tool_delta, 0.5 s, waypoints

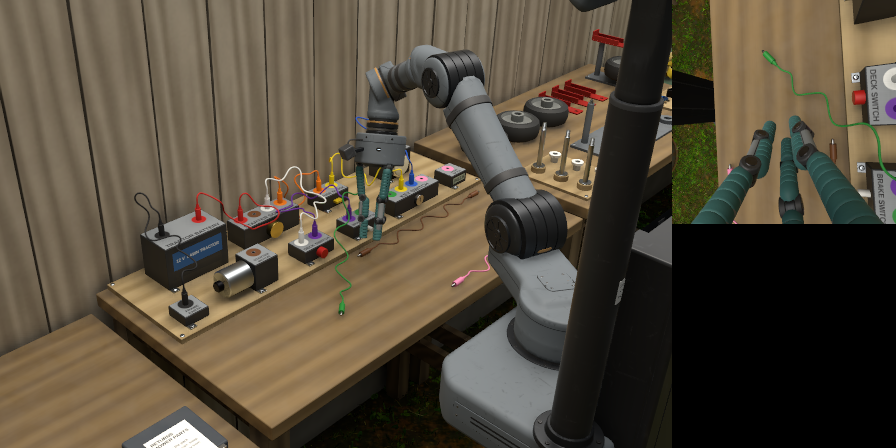R 81 836 1417, -8 91 -40, -99 -2 14, 21. Base. Camera 937, 0 50 87, 100 -1 0

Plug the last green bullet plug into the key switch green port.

R564508557518547542500 B500499500
